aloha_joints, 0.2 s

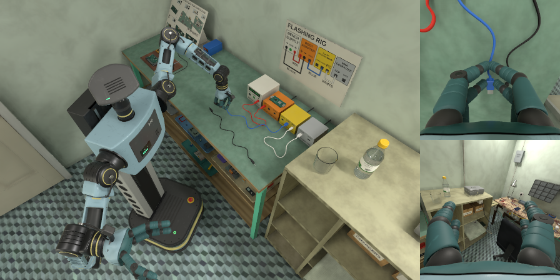R joints 20 56 44 121 -98 75 -100, 455 -411 472, 96 28 -7, 29 -94 18, 112, tips 19 -66 131, 19 66 131, -19 66 131, -19 -66 131. L joints 45 123 -70 126 99 -59 67, 265 479 56, 3 -2 -100, -47 -88 0, 0, tips 19 4 131, 19 -6 132, -19 -12 130, -19 13 130. Torso joints 655. Base. Camera 687 -510 1157, -29 53 -80, 92 39 -7
[0.783, 2.145, -1.222, 2.201, 1.734, -1.029, 1.169, 0.00, 0.019, 0.004, 0.131, 0.019, -0.006, 0.132, -0.019, -0.012, 0.130, -0.019, 0.013, 0.130, 0.346, 0.977, 0.768, 2.109, -1.717, 1.306, -1.751, 1.00, 0.019, -0.066, 0.131, 0.019, 0.066, 0.131, -0.019, 0.066, 0.131, -0.019, -0.066, 0.131, 0.655, 0.000, 0.000, 0.000]

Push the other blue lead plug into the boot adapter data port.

[0.800, 2.009, -1.061, 2.097, 1.771, -1.206, 0.911, 0.00, 0.019, -0.018, 0.117, 0.019, 0.027, 0.108, -0.019, 0.018, 0.112, -0.019, -0.018, 0.112, 0.346, 0.977, 0.767, 2.109, -1.717, 1.306, -1.751, 1.00, 0.019, -0.066, 0.131, 0.019, 0.066, 0.131, -0.019, 0.066, 0.131, -0.019, -0.066, 0.131, 0.655, 0.000, 0.000, 0.000]
